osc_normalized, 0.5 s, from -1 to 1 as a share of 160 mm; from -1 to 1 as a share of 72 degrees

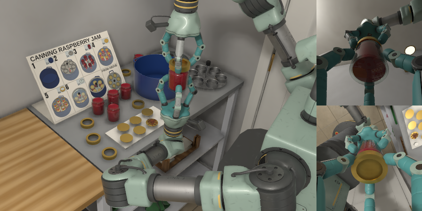R 390 49 490, 0 -1 -100, 39 -92 0, 52, tips 0 -33 146, 30 17 146, -29 18 146. L 388 48 425, 0 0 100, -45 -89 0, 52, tips 0 33 146, 29 -17 146, -31 -17 146. Base. Camera 13 773 926, 42 -70 -58, -83 -55 6

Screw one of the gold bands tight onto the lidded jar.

[-0.003, 0.004, -0.016, -0.003, -0.007, -0.795, 0.48, 0.000, 0.000, 0.000, 0.000, 0.000, 0.000, 0.000, 0.000, 0.000, 0.000, 0.000, 0.000, 0.000, 0.000, 0.000, 0.48, 0.000, 0.000, 0.000, 0.000, 0.000, 0.000, 0.000, 0.000, 0.000, 0.000, 0.000, 0.000]
